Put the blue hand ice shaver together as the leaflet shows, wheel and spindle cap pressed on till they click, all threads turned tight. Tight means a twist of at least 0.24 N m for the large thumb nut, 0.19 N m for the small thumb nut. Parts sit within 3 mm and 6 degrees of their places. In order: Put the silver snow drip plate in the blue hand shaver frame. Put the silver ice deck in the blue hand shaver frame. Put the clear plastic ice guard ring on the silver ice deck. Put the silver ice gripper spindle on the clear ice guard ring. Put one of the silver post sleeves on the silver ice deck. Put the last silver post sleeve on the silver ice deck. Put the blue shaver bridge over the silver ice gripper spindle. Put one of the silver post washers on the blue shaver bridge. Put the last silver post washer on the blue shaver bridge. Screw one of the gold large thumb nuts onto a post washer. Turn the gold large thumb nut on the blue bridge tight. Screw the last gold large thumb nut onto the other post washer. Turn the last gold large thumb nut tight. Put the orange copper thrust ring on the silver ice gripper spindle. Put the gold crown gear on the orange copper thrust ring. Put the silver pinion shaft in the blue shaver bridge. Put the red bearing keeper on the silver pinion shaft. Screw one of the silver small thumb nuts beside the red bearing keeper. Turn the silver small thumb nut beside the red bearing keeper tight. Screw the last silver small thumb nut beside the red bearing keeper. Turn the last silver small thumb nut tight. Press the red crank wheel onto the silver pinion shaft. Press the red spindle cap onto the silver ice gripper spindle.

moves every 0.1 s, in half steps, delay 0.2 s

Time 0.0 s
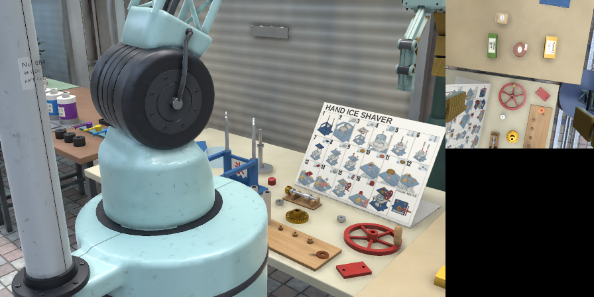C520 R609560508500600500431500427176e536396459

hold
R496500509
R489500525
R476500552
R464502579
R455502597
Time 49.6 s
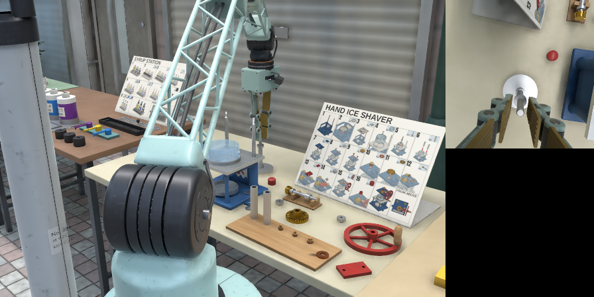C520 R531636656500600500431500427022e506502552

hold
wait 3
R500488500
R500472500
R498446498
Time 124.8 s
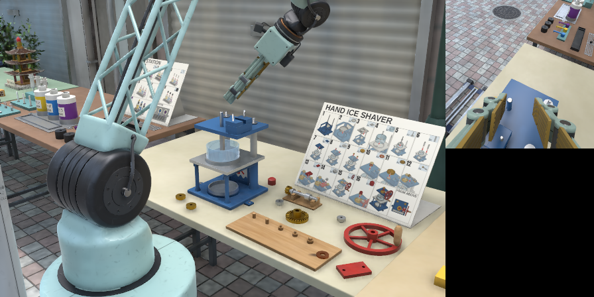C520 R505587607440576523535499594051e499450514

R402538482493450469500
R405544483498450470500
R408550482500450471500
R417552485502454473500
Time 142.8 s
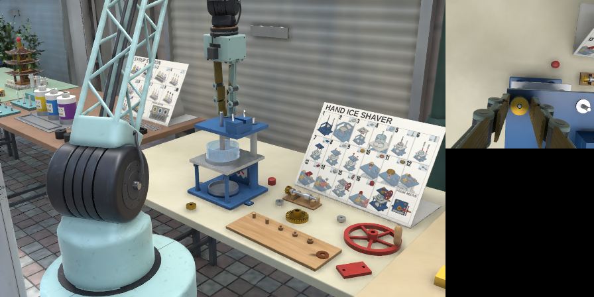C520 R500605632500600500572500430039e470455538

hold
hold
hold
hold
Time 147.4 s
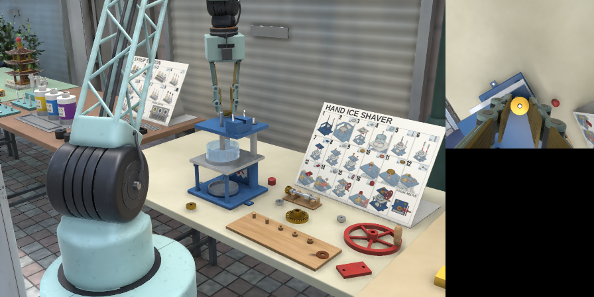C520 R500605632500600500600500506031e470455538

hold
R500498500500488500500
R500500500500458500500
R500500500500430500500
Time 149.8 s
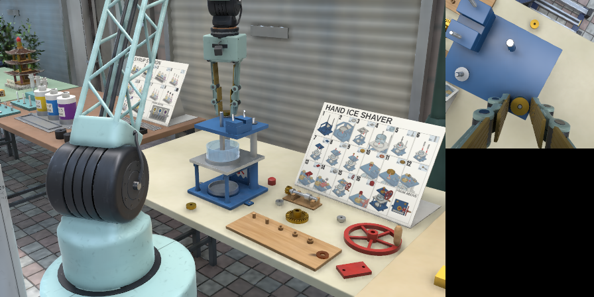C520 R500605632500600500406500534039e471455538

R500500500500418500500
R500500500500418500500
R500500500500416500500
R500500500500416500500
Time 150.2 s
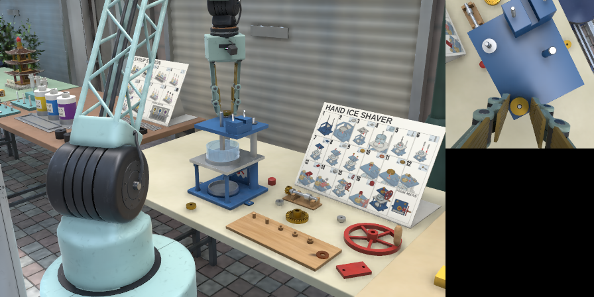C520 R500605632500600500404500473039e471455538

R500498500500418500500
R500500500500418500500
R500500500500418500500
R500500500500418500500
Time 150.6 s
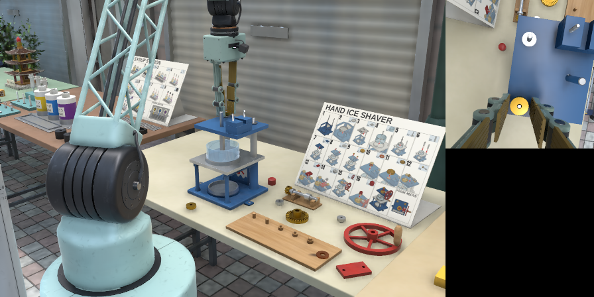C520 R500605632500600500437500422039e471455538

R500502500500418500500
R500500500500418500500
R500500500502418500500
R500500500502418500500
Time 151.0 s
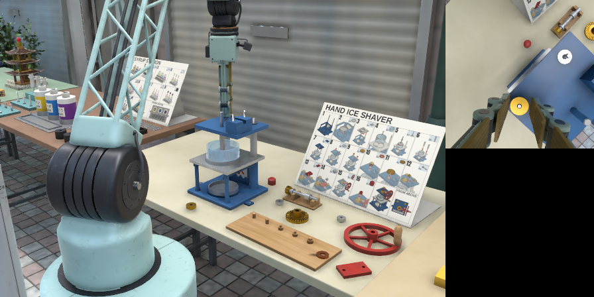C520 R500605632500600500494500400039e471455538

R500500500500416500500
R500500500500416500500
R500500500500418500500
R500498500500434500482
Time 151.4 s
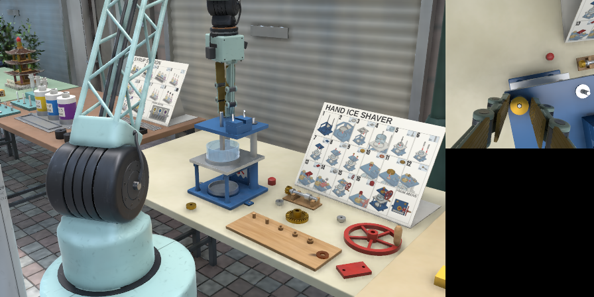C520 R500605632500600500553500415039e470455538

R500500500500466500500
hold
R500500500500500500500
hold
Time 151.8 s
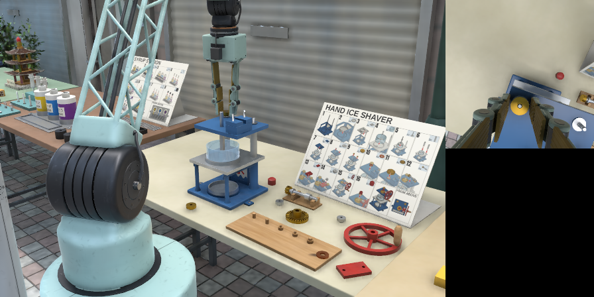C520 R500605632500600500586500448030e470455538

hold
hold
hold
R500500500500534500500
R500500500500570500500
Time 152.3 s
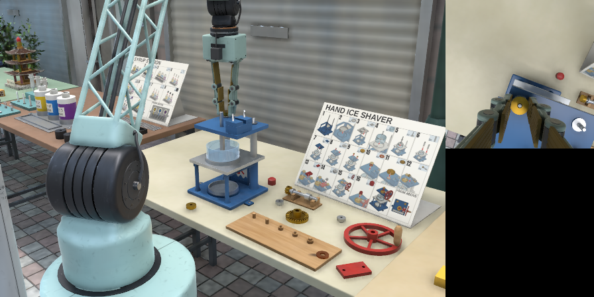C520 R500605632500600500586500448030e470455538

R500500500500584500500
R500500500500582500500
R500500500500582500500
R500500500500584500500
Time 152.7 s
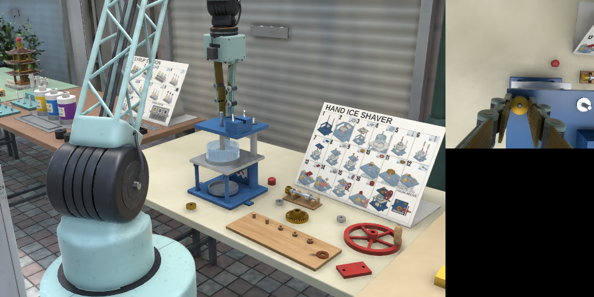C520 R500605632500600500558500419029e470455538

R502500500500584500500
R502500500500582500500
R502500500500582500500
R500500500500584500500
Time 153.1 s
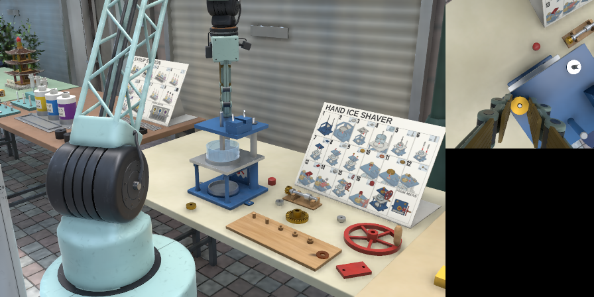C520 R500605632500600500500500400029e470455538

R500500498498584500500
R502500498498582500500
R502500498500582500500
R502500498500582500500
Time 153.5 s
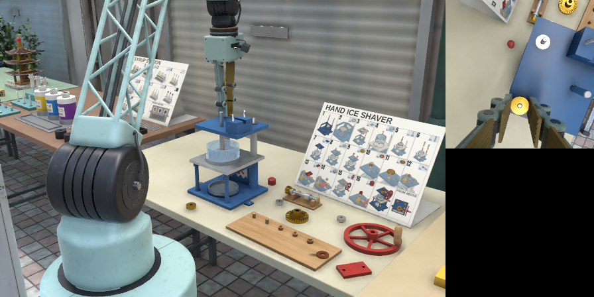C520 R500605632500600500442500419029e470455538

R500500498498584500500
R500500498498584502500
R500500498500582502500
R500500498500582502500
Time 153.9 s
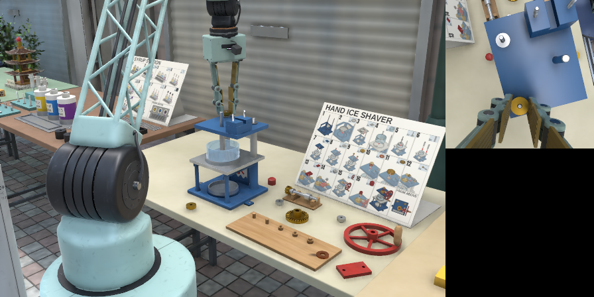C520 R500605632501600500405501468029e470455538

R500500498500584502500
R500500498500584502500
R500500498500582502500
R500500498500582502500
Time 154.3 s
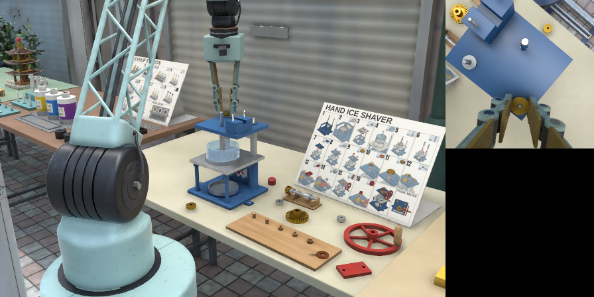C520 R500605632500600500404500529029e470455538

R500500498500582502500
R500500498500584502500
R500500498500584502500
R500500498500582502500
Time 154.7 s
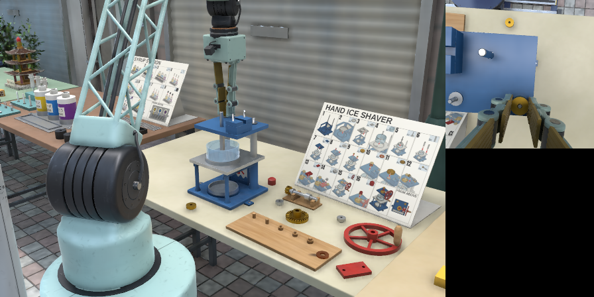C520 R500605632500600500439500579029e470455538

R500500498500582502500
R500500498500584502500
R500500498500584500500
R500500498500582500500
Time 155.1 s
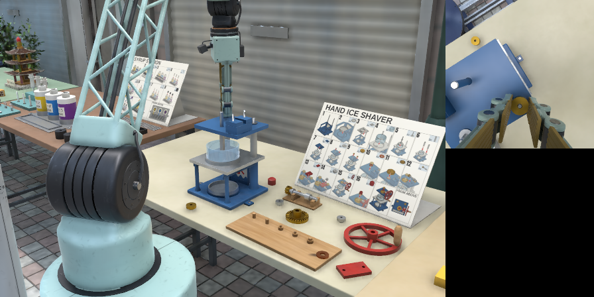C520 R500605632500600500496500600029e471455538

R500500500500582500500
R500500500500582500500
R500500500500584500500
R500500500500584500500
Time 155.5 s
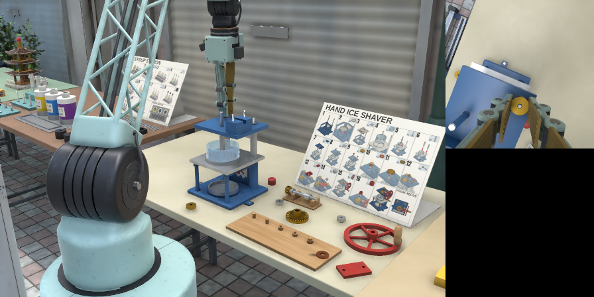C520 R500605632500600500555500583029e471455538

R500500500500582500500
R500500500500582500500
R500500500500584500500
R500500500500572500510
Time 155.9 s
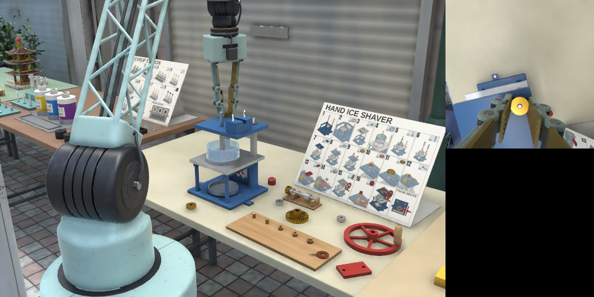C520 R500605632500600500593500536029e471455538

R500500500500542500500
hold
hold
R500500500500488500500
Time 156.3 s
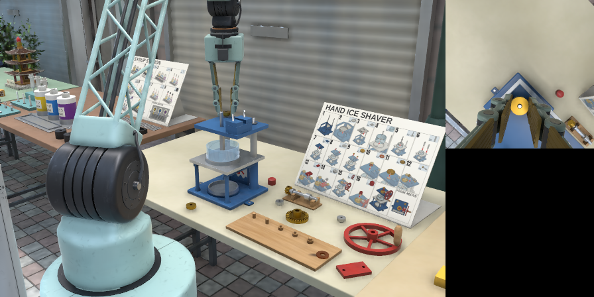C520 R500605632500600500599500487034e471455538

R500500500500458500500
R500500500500430500500
R500500500500418500500
R500500500500416500500
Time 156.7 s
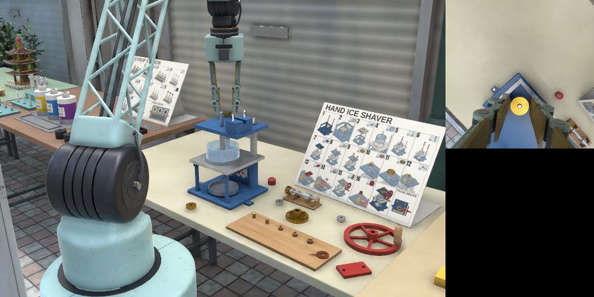C520 R500605632500600500600500500039e471455538

R500500500500416500500
R500500500500418500500
R500500500500418500500
R500500500500416500500
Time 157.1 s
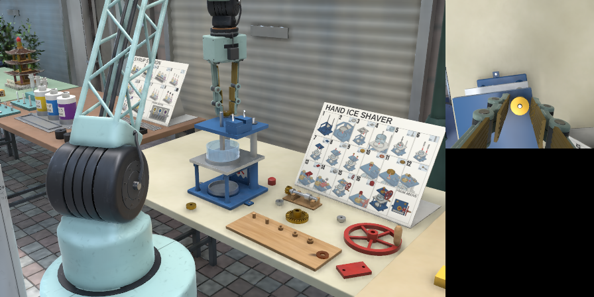C520 R500605632500600500582500558039e471455538

R500500500500416500500
R500500500500418500500
R500500500500418500500
R500500500500418500500
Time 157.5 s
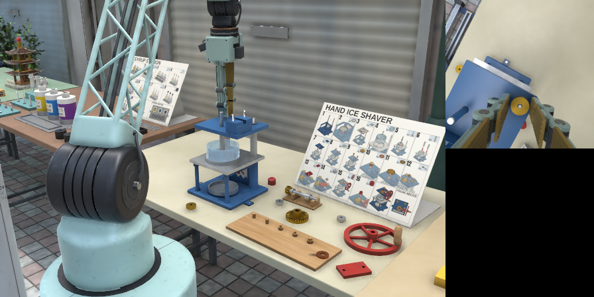C520 R500605632500600500532500595039e471455538

R500500500500418500500
R500500500500418500500
R500500500500418500500
R500500500500418500500
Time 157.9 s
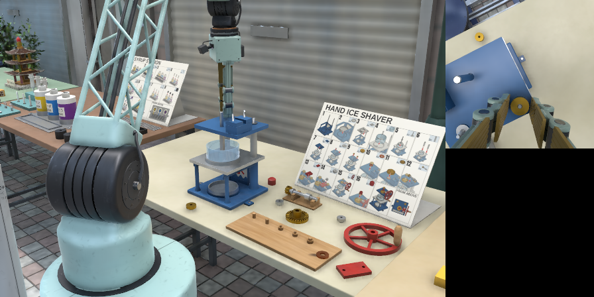C520 R500605632500600500472500596039e471455538

R500500500500418500500
R500500500500416500500
R500500500500416500500
R500500500500418500500
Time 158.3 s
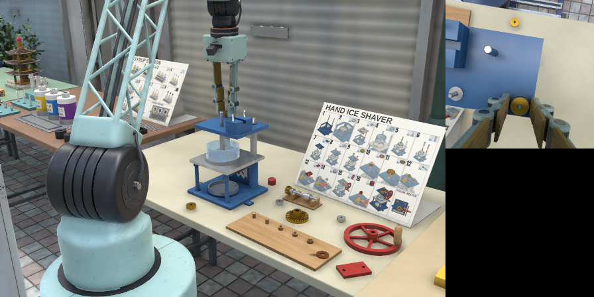C520 R500605632500600500421500562039e471455538

R500500500500418500500
R500500500500418500500
R500500500500418500500
R500500500500418500500
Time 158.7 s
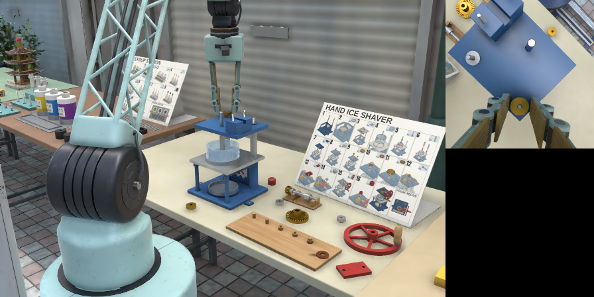C520 R500605632500600500400500504039e471455538

R500500500500416500500
R500500500500416500500
R500500500500418500500
R500500500500418500500
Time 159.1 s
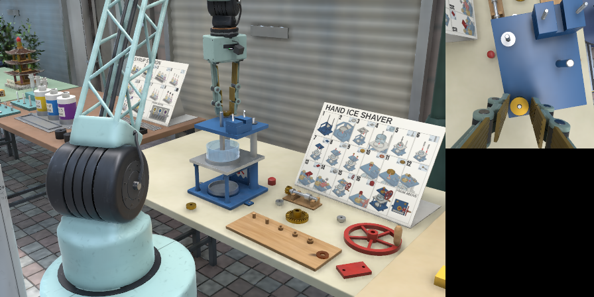C520 R500605632500600500421500439039e471455538

R500500500500418500500
R500500500500418500500
R500500500500418500500
R500500500502418500500
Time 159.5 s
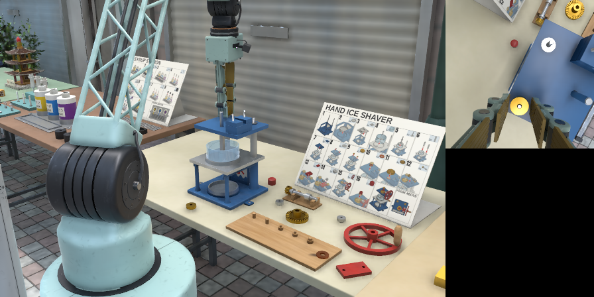C520 R500605632500600500464500407039e471455538

R500500500502418500500
R500500500500416500500
R500500500500416500500
R500500500500418500500
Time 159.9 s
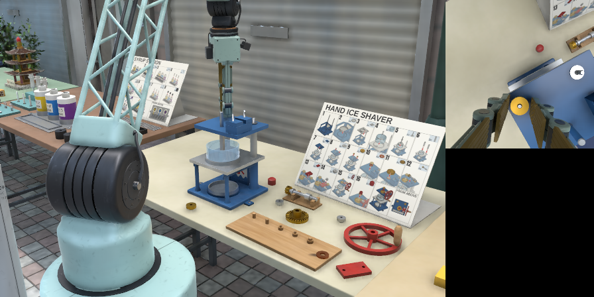C520 R500605632500600500524500403039e470455538

R500498498500418500500
R500500500500434500482
R500500500500466500500
hold
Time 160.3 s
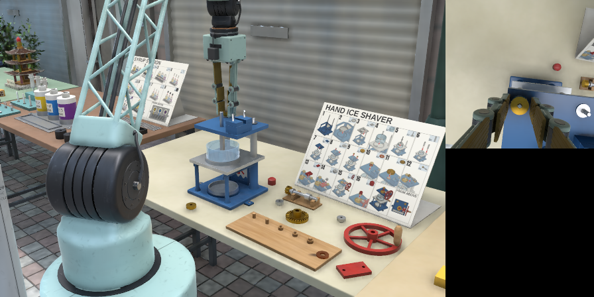C520 R500605632500600500576500435039e470455538

R500502500500500500500
hold
hold
hold
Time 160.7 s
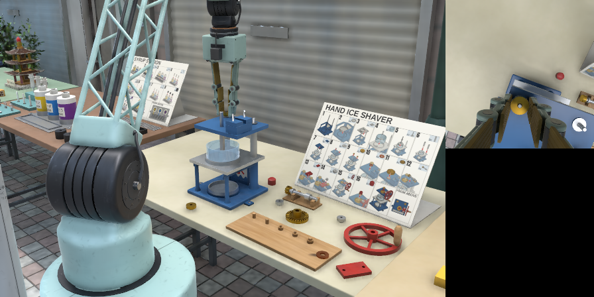C520 R500605632500600500585500448031e470455538

hold
R500502500500534500500
R500502500500570500500
R500502500500584500500
R500502500500584500500
R500502500500582500500
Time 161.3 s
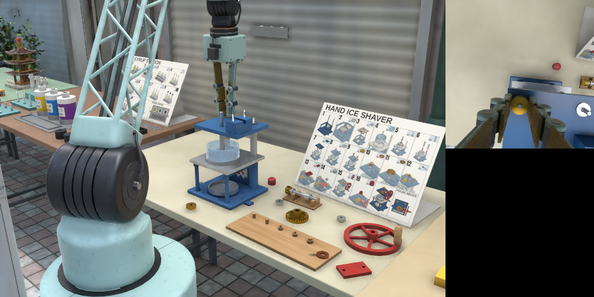C520 R500605632500600500564500423031e470455538

R500502500500582500500
R502502500500582500500
R502502500500584500500
R502502500500584500500
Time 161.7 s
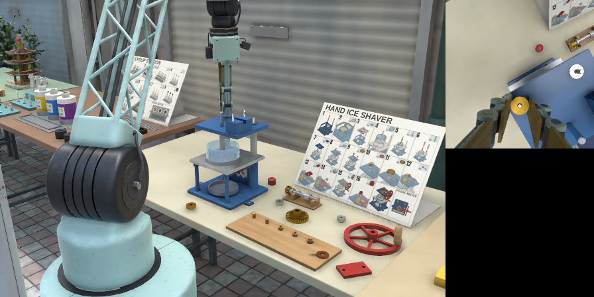C520 R500605632500600500508500400031e470455538

R500502500500582500500
R500502498500582500500
R502502498500582500500
R502502498500582500500
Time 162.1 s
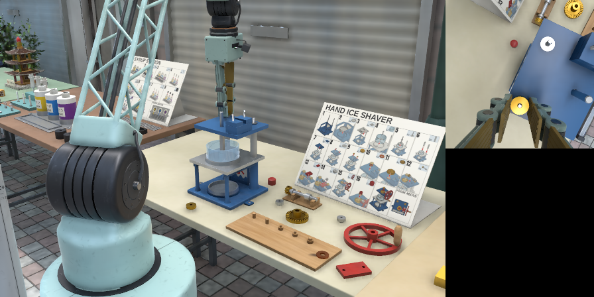C520 R500605632500600500448500414031e470455538

R502502498500584500500
R500502498500584500500
R500502498500582500500
R500502498500582500500
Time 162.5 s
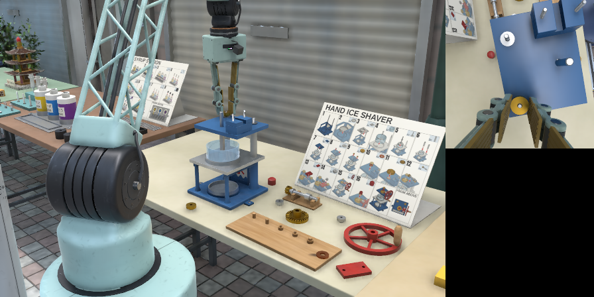C520 R500605632500600500408500461031e470455538

R500502498500582500500
R500502498500584502500
R500502498498584502500
R500502498498582502500
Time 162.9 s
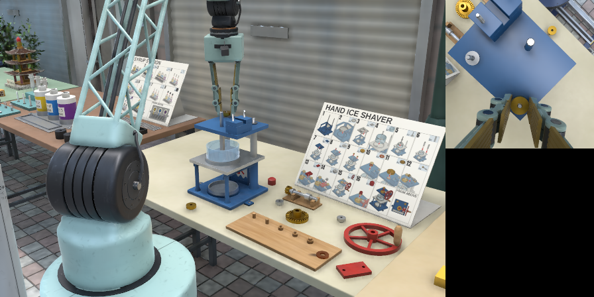C520 R500605632500600500402500521031e470455538

R500502498500582500500
R500502498500582500500
R500502498500584500500
R500502498498584502500
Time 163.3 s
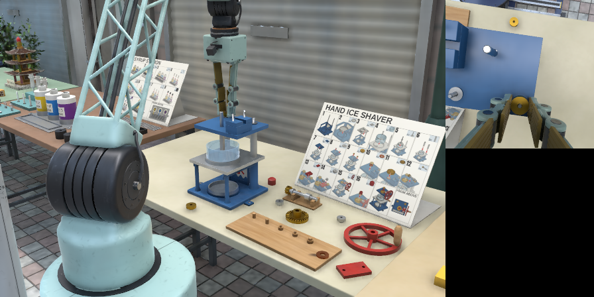C520 R500605632500600501433500574031e471455538

R498502498500582502500
R498502498500582502500
R498502498500582500500
R500502498498584500500
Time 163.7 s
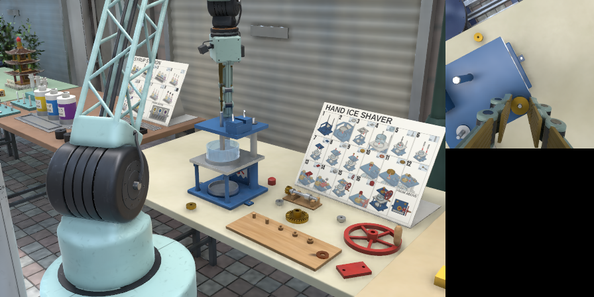C520 R501605632500600501488499599031e471455538

R498502500498584502500
R498502500500582502500
R498502500500582500500
R498502500500582500500
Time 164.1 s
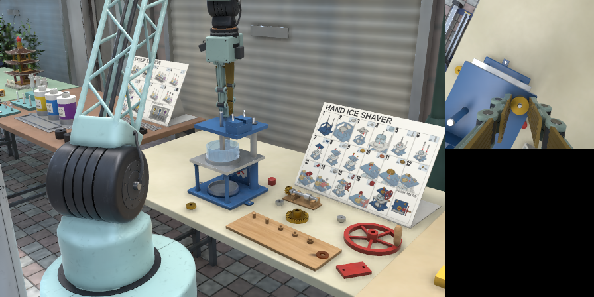C520 R500605632500600500549500587031e471455538

R500502500500582502500
R500500500500584502500
R500500500500584500500
R498500500500582500500
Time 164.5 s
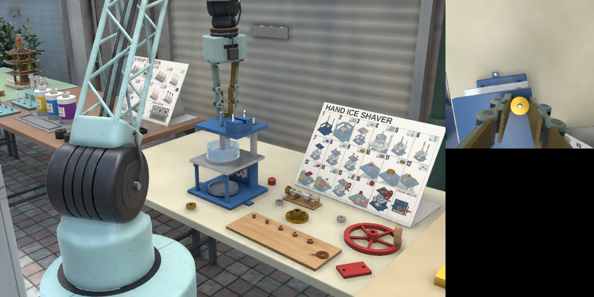C520 R500605632500600500590500543031e470455538

R500500500500572500510
R500500500500542500508
hold
hold
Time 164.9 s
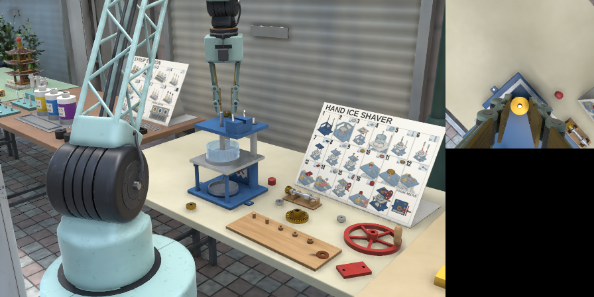C520 R500605632500600500599500489035e470455538

R500500500500490500500
R500500500500460500500
R500500500500432500500
R500500500500420500500
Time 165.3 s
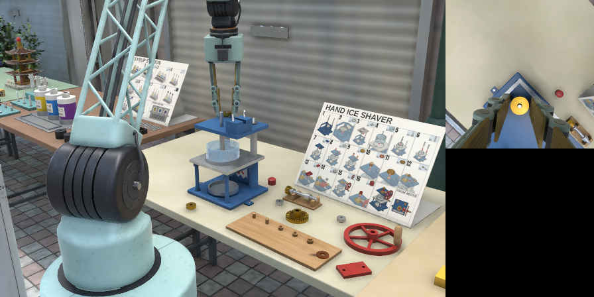C520 R500605632500600500600500493039e470455538

R500500500500418500500
R500500500500418502500
R500500500500420502500
R500502500500420500500
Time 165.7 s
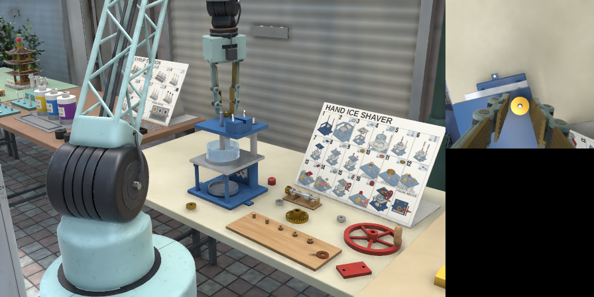C520 R500605632500600500587500550039e470455538

R500500500500420500500
R500500500500420500500
R500500500500420500500
R498500500500418500500
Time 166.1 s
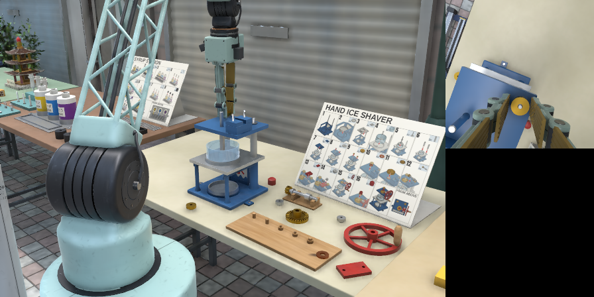C520 R500605632500600500543500590039e471455538

R500500500500418500500
R500500500500420500500
R500500500500420500500
R500500500500420500500
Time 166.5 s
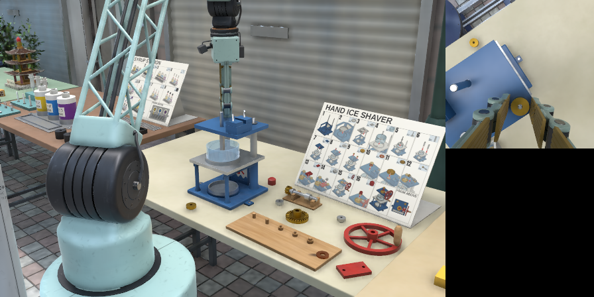C520 R500605632500600500484500599039e471455538

R500500500500420500500
R500500500500420500500
R500500500500418500500
R500500500500418500500
